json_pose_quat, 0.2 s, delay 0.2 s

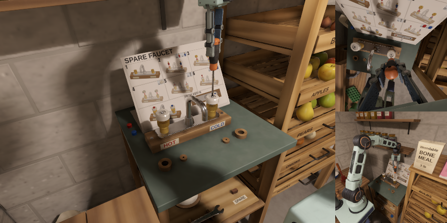R 537 -32 301, -1 0 -100, 45 -89 0, 31. Base. Camera 24 357 474, 78 -32 -54, -43 -90 -8
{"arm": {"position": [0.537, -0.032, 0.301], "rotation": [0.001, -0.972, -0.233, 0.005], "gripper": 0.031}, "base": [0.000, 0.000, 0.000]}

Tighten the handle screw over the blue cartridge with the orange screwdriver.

{"arm": {"position": [0.537, -0.037, 0.299], "rotation": [0.002, -0.974, 0.227, 0.001], "gripper": 0.000}}
